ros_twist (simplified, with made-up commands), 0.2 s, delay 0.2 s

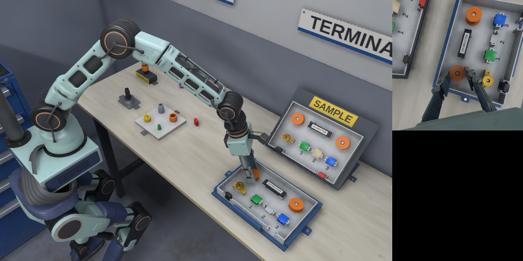R 408 -534 40, 15 -28 -95, -87 -49 0, 42. Base. Camera -213 -900 905, 51 51 -69, 70 -71 -1

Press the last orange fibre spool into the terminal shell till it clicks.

twist: {linear: {x: 0.000, y: 0.000, z: 0.020}, angular: {x: 0.00, y: 0.00, z: 0.00}}
gripper: {position: 0.032}
cmd_vel: {linear: {x: 0.000, y: 0.000}, angular: {z: 0.00}}
